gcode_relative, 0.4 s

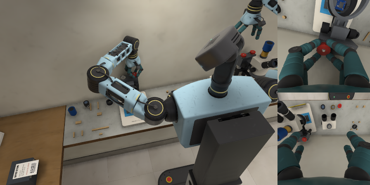R 381 -304 1291, 0 0 -100, 0 100 0, 101, tips 18 -59 131, 19 59 131, -19 59 131, -19 -59 131. L 510 256 1072, 5 0 -100, -21 98 -1, 10, tips 18 13 132, 19 -14 131, -19 -14 132, -19 13 131. Base. Camera -395 339 1875, 68 -7 -73, -19 -98 -8

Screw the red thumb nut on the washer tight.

T2 G91 G1 X0.1 Y0.2 Z0.1 A-0.4 B0.1 C2.2 S0.0
T2 M100 (thumb) 0.5 -15.7 -8.5
T2 M100 (index) 0.0 24.6 -12.3
T2 M100 (middle) 0.0 23.1 -13.1
T2 M100 (ring) 0.0 -24.3 -12.8
